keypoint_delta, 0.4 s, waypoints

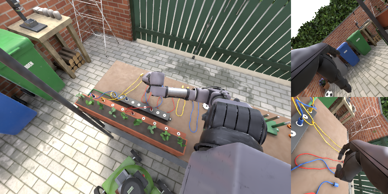R 31 675 488, 24 96 16, -67 5 74, 5, tips 16 32 109, 22 61 109, 5 43 74, -11 40 66, -27 38 59. L -375 644 -237, -50 83 24, 66 54 -52, 96, tips 15 12 123, 26 -105 124, 5 -106 125, -16 -106 122, -40 -102 103. Base. Head -63 60. Camera 782, 0 87 50, 100 0 0

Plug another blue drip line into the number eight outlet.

R546581524540454587532444591t500501501i500500501m500500500r500500499l500500500 L500500500 E500500
